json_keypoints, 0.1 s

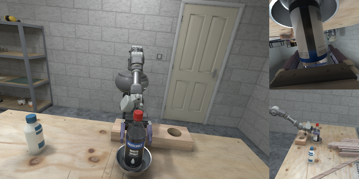R 702 -557 140, 74 -62 -27, 64 77 0, 94. Camera 986 -848 484, -70 63 -34, 64 76 9
{"arm": {"points": [612.5, -482.7, 172.2, 665.2, -600.3, 140.0, 737.9, -512.9, 140.5]}}

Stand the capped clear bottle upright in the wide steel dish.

{"arm": {"points": [593.1, -466.4, 181.6, 645.5, -584.1, 149.2, 718.4, -496.5, 149.4]}}
